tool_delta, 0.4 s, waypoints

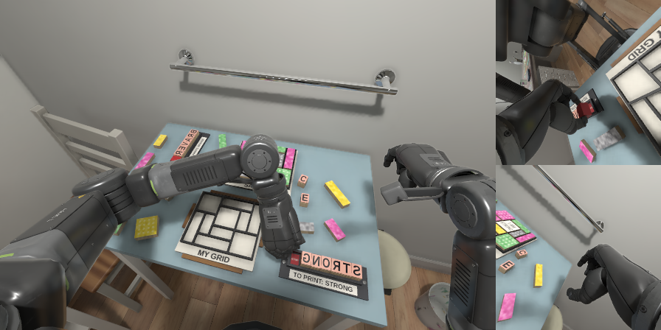R 294 398 311, 6 94 33, 8 -33 94, 34, tips 14 13 124, 15 80 125, 7 44 74, -10 40 66, -21 39 60. L 78 510 220, 43 89 12, 9 -17 98, 14, tips 15 -27 124, 16 -66 126, 7 -45 63, -10 -43 56, -22 -42 51. Base. Camera 588, -1 75 66, 100 2 0

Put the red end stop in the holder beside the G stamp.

R501500500501499500499i500500500m500500500r500500500l500500500 L486483521509488515486t501483495i502517495m500500500r500501500l501500501 B500500500
